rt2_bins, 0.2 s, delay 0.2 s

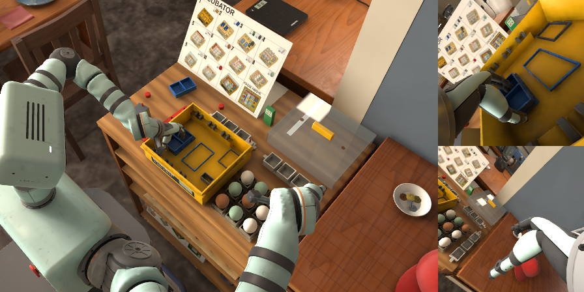R 380 -413 1231, 0 0 -100, 100 0 0, 81, tips 13 -10 103, 18 89 104, 3 90 105. L 455 99 883, 0 -1 -100, -100 0 0, 58, tips 12 -4 105, 17 -75 106, 3 -75 105. Base. Camera 12 -513 1999, 40 37 -84, 68 -74 0

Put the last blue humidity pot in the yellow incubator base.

0 128 128 128 128 128 128 0 128 128 128 128 128 128 128 128 128 136 136 155 128 128 120 69 128 128 128 128 128 128 128 128 128 128 128 128
